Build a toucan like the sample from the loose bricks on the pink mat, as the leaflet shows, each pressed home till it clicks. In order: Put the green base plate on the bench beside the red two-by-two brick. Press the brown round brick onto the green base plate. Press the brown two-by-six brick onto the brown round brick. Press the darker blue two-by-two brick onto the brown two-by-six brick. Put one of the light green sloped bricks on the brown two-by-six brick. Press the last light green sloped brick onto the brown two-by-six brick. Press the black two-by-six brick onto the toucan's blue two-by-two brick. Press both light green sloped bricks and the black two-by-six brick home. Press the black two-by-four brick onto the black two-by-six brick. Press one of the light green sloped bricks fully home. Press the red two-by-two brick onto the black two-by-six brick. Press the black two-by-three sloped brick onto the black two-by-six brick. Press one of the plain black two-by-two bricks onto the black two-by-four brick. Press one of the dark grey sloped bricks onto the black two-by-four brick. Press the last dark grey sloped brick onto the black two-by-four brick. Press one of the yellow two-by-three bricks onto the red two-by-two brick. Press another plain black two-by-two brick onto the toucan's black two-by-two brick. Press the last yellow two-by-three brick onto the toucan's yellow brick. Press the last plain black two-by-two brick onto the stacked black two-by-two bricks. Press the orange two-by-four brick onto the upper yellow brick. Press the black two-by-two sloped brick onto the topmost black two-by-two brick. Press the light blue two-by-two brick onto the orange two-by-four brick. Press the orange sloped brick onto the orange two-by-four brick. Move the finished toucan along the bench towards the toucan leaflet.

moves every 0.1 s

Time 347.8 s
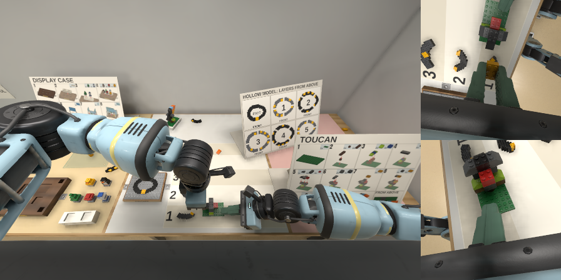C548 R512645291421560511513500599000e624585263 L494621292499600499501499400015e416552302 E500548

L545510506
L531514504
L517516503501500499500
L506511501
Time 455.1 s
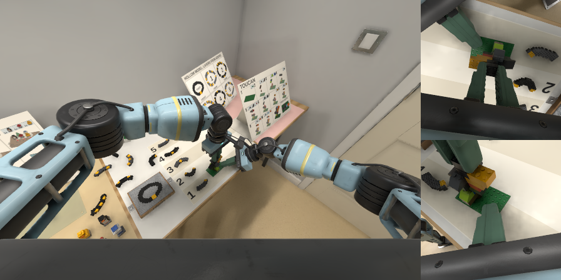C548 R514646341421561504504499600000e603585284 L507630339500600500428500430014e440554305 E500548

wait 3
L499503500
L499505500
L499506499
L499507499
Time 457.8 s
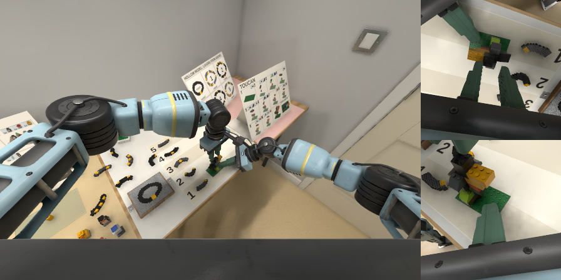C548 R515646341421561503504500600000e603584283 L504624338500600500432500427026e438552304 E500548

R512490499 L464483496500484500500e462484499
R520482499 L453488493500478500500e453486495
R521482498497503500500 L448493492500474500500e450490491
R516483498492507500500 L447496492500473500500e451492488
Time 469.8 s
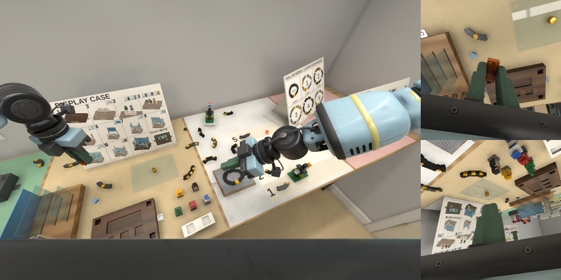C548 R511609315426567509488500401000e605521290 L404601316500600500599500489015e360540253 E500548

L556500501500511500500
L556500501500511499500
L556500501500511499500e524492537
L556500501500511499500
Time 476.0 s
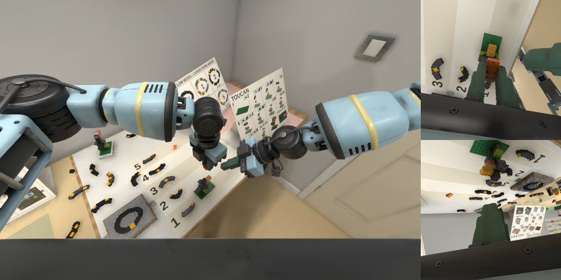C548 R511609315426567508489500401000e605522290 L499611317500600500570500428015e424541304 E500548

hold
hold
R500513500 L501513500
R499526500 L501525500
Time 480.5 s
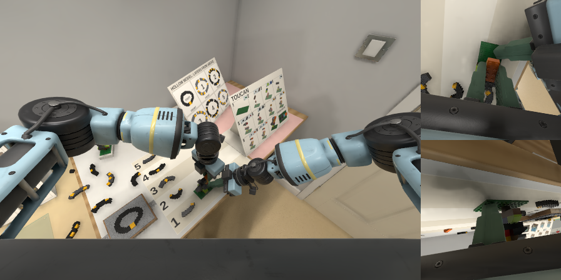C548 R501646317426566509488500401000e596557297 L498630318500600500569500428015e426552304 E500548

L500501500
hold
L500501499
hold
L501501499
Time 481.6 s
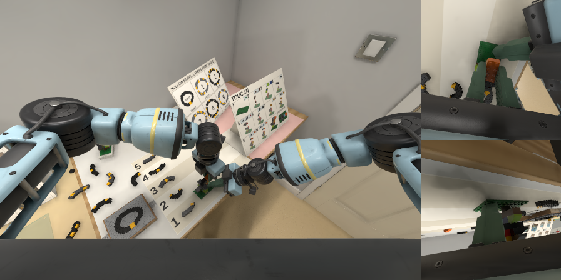C548 R501646317426566509488500401000e596557297 L499630317500600500569500428015e426552304 E500548

hold
L499501501
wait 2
L500501500
hold
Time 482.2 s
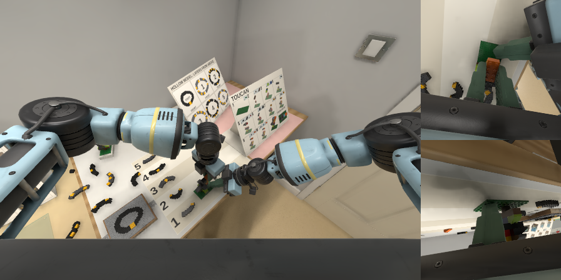C548 R501646317426566509488500401000e596557297 L499630317500600500569500428015e426552304 E500548

hold
R500506500 L499503500500500499500
R500507500 L499504500
L498505499
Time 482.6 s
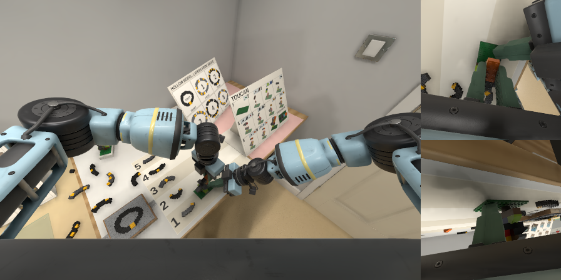C548 R501646317426566509488500401000e596557298 L499630317501600501569500428015e425553304 E500548

L497506499499500499500
hold
hold
hold
R500508500 L497507498499500502500
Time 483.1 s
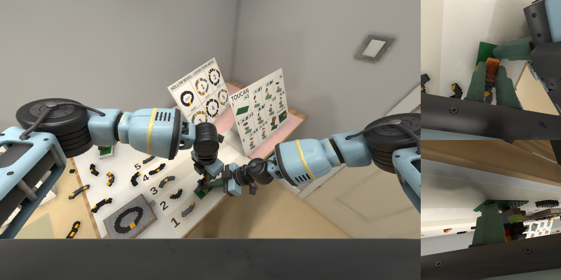C548 R501646317425566509488500401000e596557297 L499630317502600501569499428015e424553304 E500548

R500509500 L496509498
R500510500 L496509497498500502500
R500511500 L495510497
L495511497497500502500
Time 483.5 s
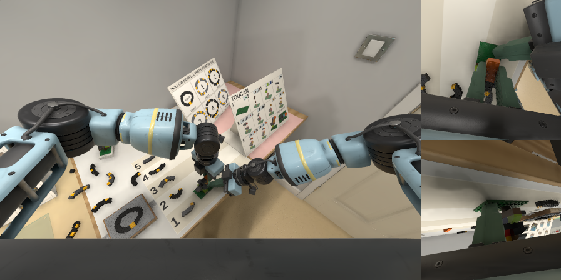C548 R501646317425566509489500401000e596558297 L498631318501600501569500428015e425553304 E500548

L494511497
L494511497498500502500
hold
hold
L497505499499500502500
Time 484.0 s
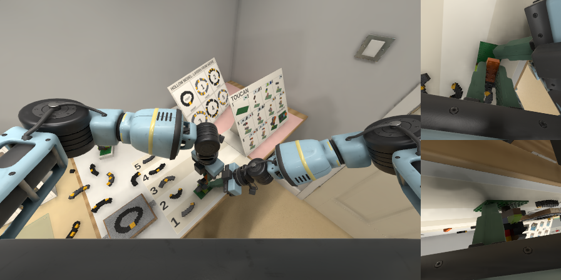C548 R501646317425566509489500401000e596558297 L498631318501600500569500428015e425553304 E500548

L499501500499500501510
R500508500 L500500501
R500506500 L500498502500500500500
L500493501
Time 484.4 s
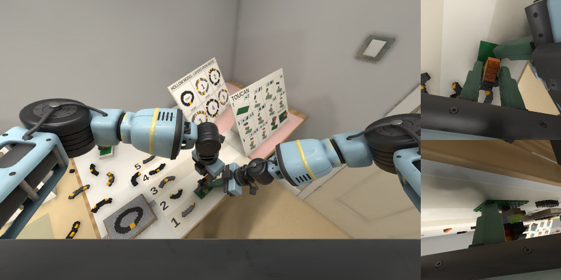C548 R502646317425566509488500401000e597557297 L499630317500600500569500428025e426553304 E500548

L498488501
R500506500 L490483502500497500500
L479481503499492500505
L464485504499484500500e467487493
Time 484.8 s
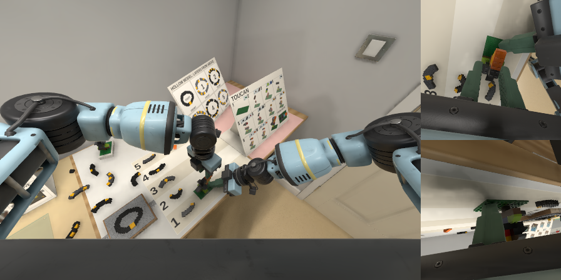C548 R501646317426566509488500401000e596557297 L494623318500600500573500432026e420549303 E500548

R500506500 L453491506500477500500e459489489
L449496506500474500500e455494485
L448498506500474500500e456497482
L448500506499474500500e458498480
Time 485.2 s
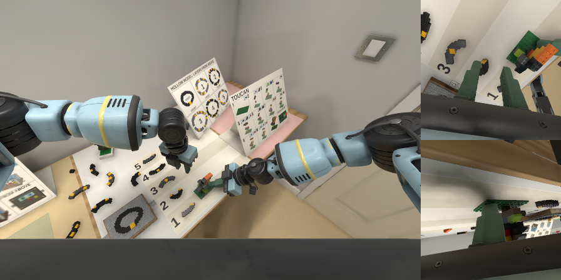C548 R501646317426566509488500401000e596557297 L473620320500600501593500462030e402546297 E500548

L447501506499474500500e460498478
L447502506499474501500
L448501506500474501500
L448501506500473500500
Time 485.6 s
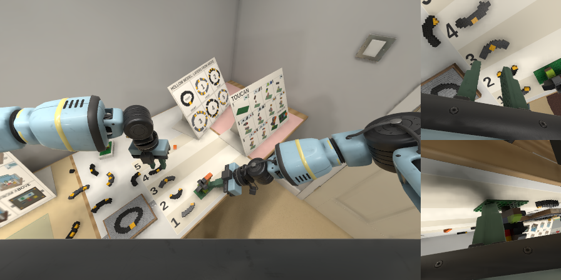C548 R501646317426566509488500401000e596557297 L450620323500600500600500501030e385545287 E500548

L448501506500474500500
L447501506500474500500e474498473
L447501507500474501500e477497474
L448501507500474501500e480499475
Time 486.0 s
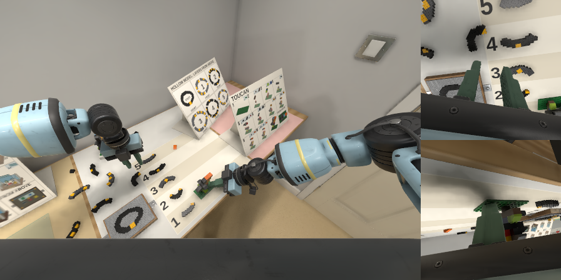C548 R501646317426566509488500401000e596557298 L427620326500600501592500540030e373545275 E500548

L448502505499474500500e482501476
L448501506500474500500e484500477
L448501506500474500500
L448500506500474500500
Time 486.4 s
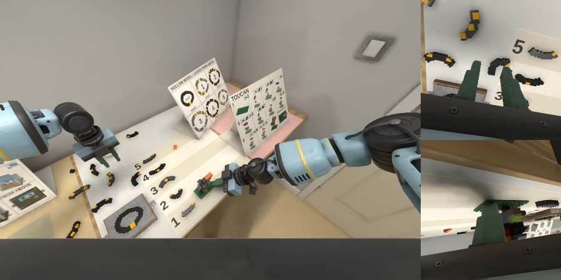C548 R501646317426566509488500401000e596557298 L405621328501600500569500572030e365545265 E500548

L447501506500474501500
L447501507500474501500
L448501507500474500500
L448501506500474500500e497499495
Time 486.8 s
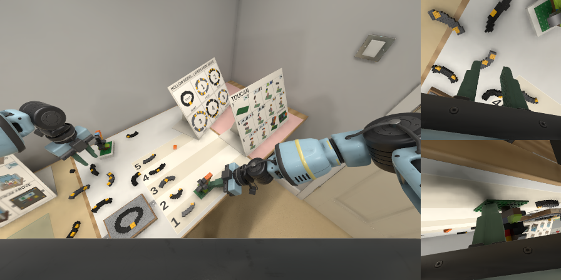C548 R501646317426566509488500401000e596557297 L382621331500600500536500593030e362547258 E500548

L448502506500474501500
L448504507500474501500
L449508506500474500500
L453516506500474500500
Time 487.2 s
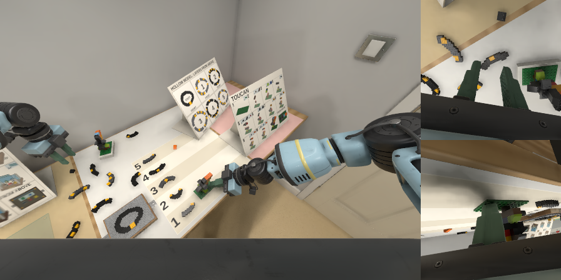C548 R501646317426566509488500401000e596557297 L359622333501600500497500600030e362547259 E500548

L459524505500475501500
L474527504500480501500
L489524503500486501500
L498515502501493501500
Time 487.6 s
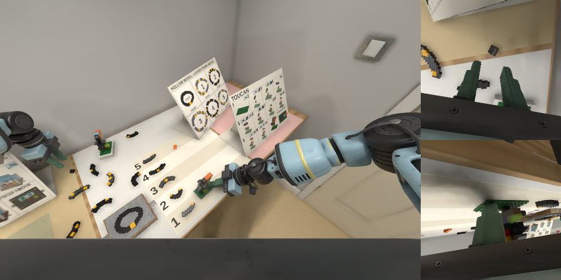C548 R501646317426566509488500401000e596557297 L347631334501600499468501595030e366553264 E500548

hold
L500501500500500500500
hold
hold
hold
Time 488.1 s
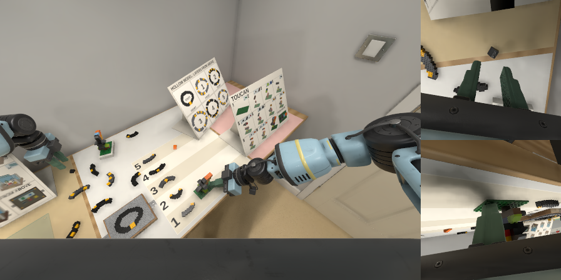C548 R501646317426566509488500401000e596557297 L347634335500600500465500594030e366553264 E500548

hold
L500501501
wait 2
L503501502500513500500e501497502
L506500504500526500500
L508499505500530500500
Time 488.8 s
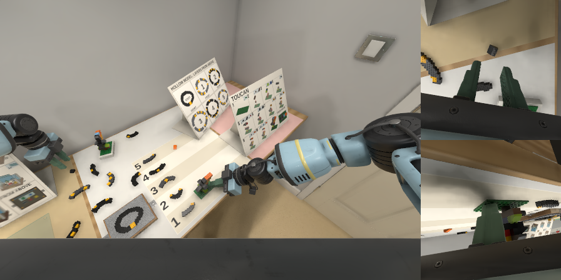C548 R501646317426566509488500401000e596557298 L348634336500600500483500599030e366553265 E500548

L507500505500530500500
L504500504500531500500
L501501503499532500500
L499501502499532500500
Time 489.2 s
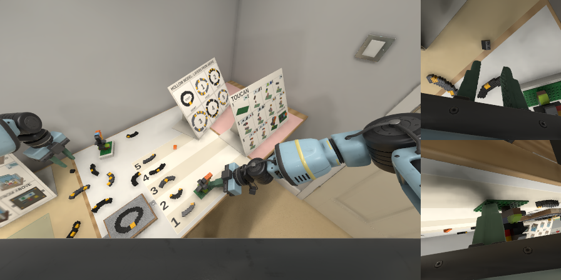C548 R501646317426566509488500401000e596557298 L350634337500600500529500596030e367554266 E500548

L498501501500532499500e501499502
L498500501500533499500
L498500502500533500500
L499501501500532500500
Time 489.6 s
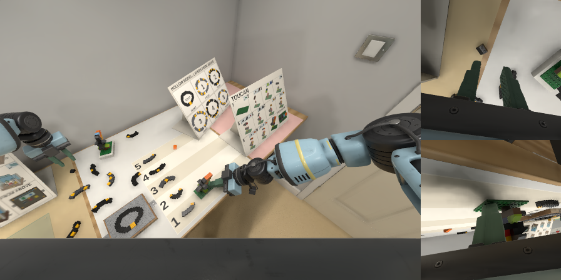C548 R501646317426566509488500401000e596557298 L350634337500600500571500570030e367554267 E500548

L498501500500532500500
L497501499500531500500
L495502498500529500500
L491502495500528500500
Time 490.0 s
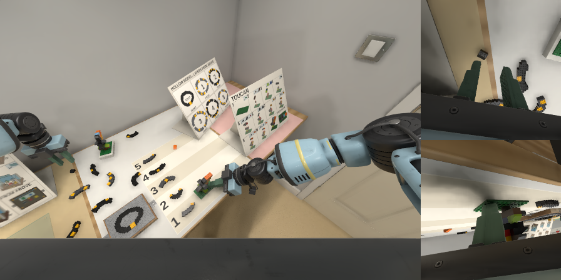C548 R501646317426566509488500401000e596557298 L348634337500600500595500531030e367555266 E500548

L489501494500526500500e497498497
L492501495499517500500
hold
hold
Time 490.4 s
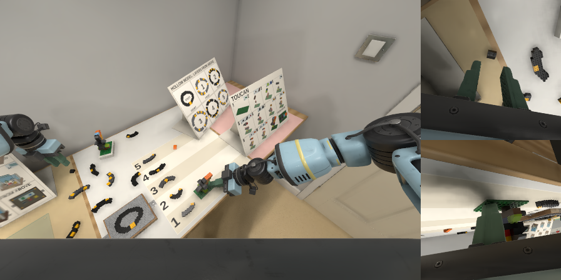C548 R501646317426566509488500401000e596557297 L345634334500600500600500506030e366554265 E500548

hold
L501501501500499500500
L501502501
L500502501500499500500
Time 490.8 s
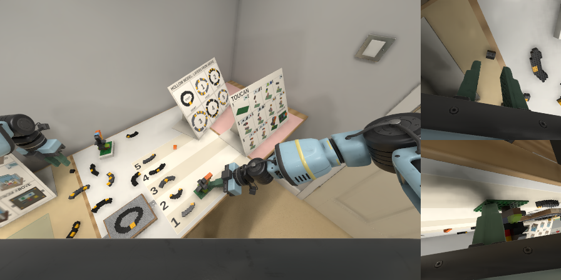C548 R501646317426566509488500401000e596557297 L346634335500600500600500507030e366554265 E500548

L500501501
hold
hold
hold
L499500500500501500500
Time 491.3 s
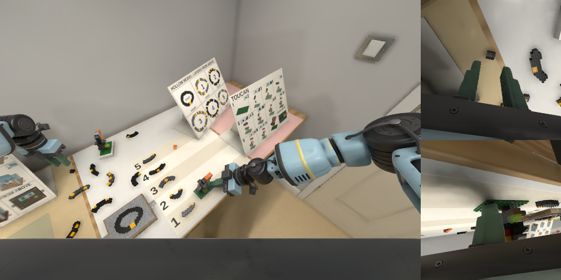C548 R501646317426566509488500401000e596557297 L346634335500600500600500508030e366554265 E500548

hold
hold
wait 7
L500507501
L500514501
